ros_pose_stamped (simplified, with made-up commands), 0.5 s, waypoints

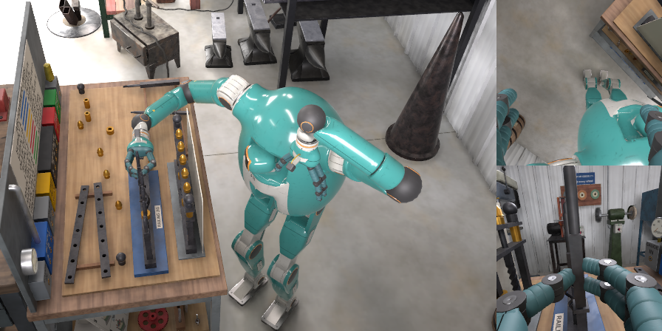R 421 -310 1044, 71 70 -1, 70 -71 -2, 5, tips 0 -12 143, 12 9 146, -12 10 145. L 276 208 1275, 0 0 -100, 0 -100 0, 126, tips 0 75 145, 12 -74 147, -12 -74 147. Base. Camera 1212 689 2446, -55 -39 -73, -63 78 6
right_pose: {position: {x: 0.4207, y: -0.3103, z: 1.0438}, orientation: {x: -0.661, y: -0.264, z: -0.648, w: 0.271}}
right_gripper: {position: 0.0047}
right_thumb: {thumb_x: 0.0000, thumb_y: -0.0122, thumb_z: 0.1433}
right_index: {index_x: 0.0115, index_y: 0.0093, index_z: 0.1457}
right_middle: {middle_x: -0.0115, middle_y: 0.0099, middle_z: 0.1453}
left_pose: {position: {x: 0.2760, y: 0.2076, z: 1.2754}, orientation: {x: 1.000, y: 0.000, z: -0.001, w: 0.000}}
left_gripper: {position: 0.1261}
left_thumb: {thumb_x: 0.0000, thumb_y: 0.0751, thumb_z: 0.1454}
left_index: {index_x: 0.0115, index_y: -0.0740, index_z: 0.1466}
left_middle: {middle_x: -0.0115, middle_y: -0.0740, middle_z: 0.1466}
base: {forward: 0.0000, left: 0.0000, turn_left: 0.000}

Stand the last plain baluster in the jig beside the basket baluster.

right_pose: {position: {x: 0.4147, y: -0.3055, z: 1.0319}, orientation: {x: -0.657, y: -0.265, z: -0.649, w: 0.276}}
right_gripper: {position: 0.0000}
right_thumb: {thumb_x: 0.0000, thumb_y: 0.0248, thumb_z: 0.1172}
right_index: {index_x: 0.0115, index_y: -0.0251, index_z: 0.1232}
right_middle: {middle_x: -0.0115, middle_y: -0.0231, middle_z: 0.1243}
left_pose: {position: {x: 0.2759, y: 0.2077, z: 1.2754}, orientation: {x: 1.000, y: 0.000, z: -0.001, w: 0.000}}
base: {forward: -0.0001, left: -0.0002, turn_left: 0.000}
